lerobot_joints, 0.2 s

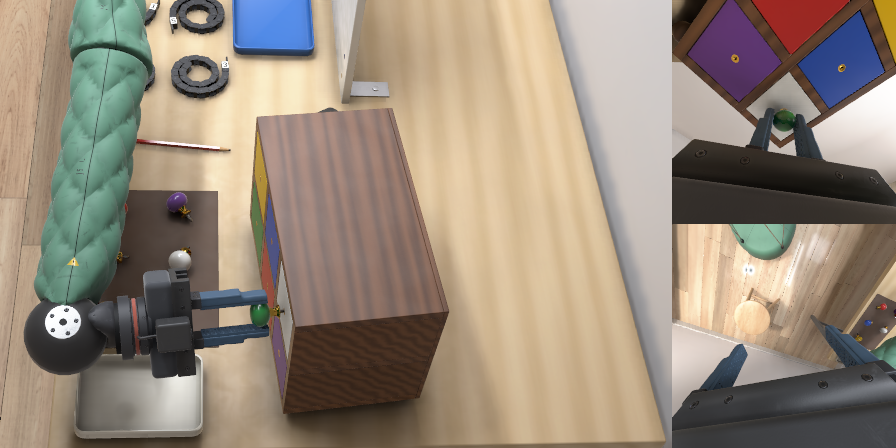R joints 107 27 -85 122 -71 93 -84, 541 48 400, 0 0 -100, 0 100 0, 110. L joints 72 40 -88 79 -9 -103 50, 986 465 165, 45 89 0, -54 27 80, 28. Torso joints 677. Camera 1497 42 1222, -42 43 -80, 61 79 10
{"right_j1.pos": 107.3, "right_j2.pos": 26.9, "right_j3.pos": -84.9, "right_j4.pos": 121.8, "right_j5.pos": -70.6, "right_j6.pos": 92.7, "right_j7.pos": -83.9, "right_grip.pos": 100, "left_j1.pos": 71.8, "left_j2.pos": 40.1, "left_j3.pos": -88.3, "left_j4.pos": 79.0, "left_j5.pos": -9.4, "left_j6.pos": -102.7, "left_j7.pos": 50.4, "left_grip.pos": 26, "t1.pos": 677.0}

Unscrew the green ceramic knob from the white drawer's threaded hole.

{"right_j1.pos": 107.3, "right_j2.pos": 26.8, "right_j3.pos": -84.9, "right_j4.pos": 121.9, "right_j5.pos": -70.6, "right_j6.pos": 92.7, "right_j7.pos": -83.9, "right_grip.pos": 100, "left_j1.pos": 67.2, "left_j2.pos": 39.9, "left_j3.pos": -80.8, "left_j4.pos": 79.2, "left_j5.pos": -14.5, "left_j6.pos": -101.4, "left_j7.pos": 77.0, "left_grip.pos": 23, "t1.pos": 677.8}
